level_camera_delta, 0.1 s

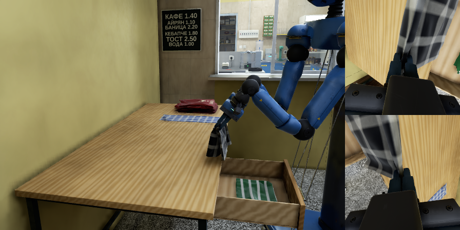R 268 369 1412, -56 81 19, -76 -59 26, 6. L 205 368 1230, -55 81 20, 77 59 -27, 10. Base. Camera 1359, 0 25 97, 100 2 0

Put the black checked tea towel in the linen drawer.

R501499502500500500497 L500499502500500500495 B498538532
